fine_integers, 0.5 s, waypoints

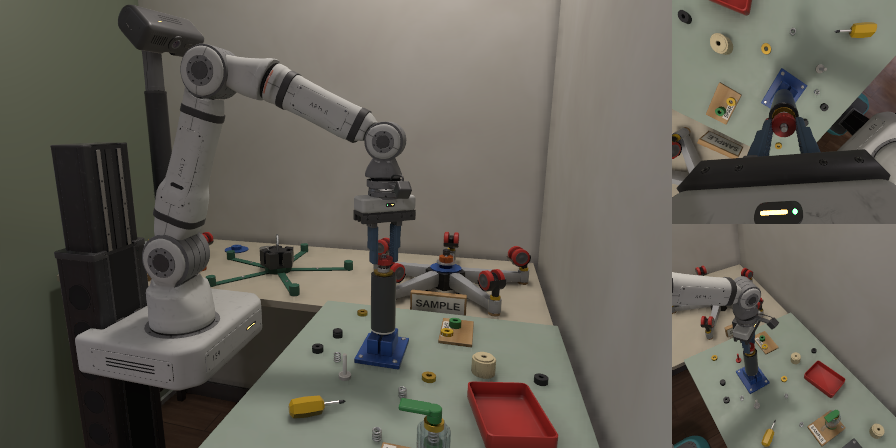R 522 29 206, -1 0 -100, -79 -62 1, 33. Camera 704 -822 465, -30 93 -22, 95 31 -1
52239,2863,20583,28201,-13736,-92,3255

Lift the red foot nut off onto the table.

52317,2897,20832,31377,-56,-106,0
